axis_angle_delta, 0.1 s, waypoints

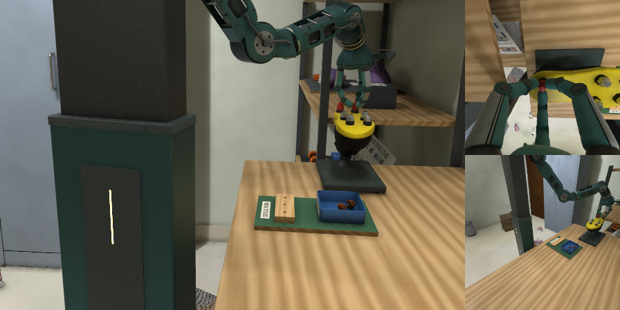R 487 -367 1015, 7 -7 -100, -94 32 -9, 15, tips 0 -17 152, 12 7 152, -14 8 152. Base. Camera -880 -432 1207, 93 28 -25, 29 -96 1

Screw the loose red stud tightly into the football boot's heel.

position: 0.0 0.0 -0.1; rotation: -0.06 0.05 1.00 16.8; gripper: 1.6; thumb: 0.0 -0.1 0.0; index: 0.1 0.1 -0.1; middle: 0.0 0.1 -0.1
base: 0.0 0.0 0.0
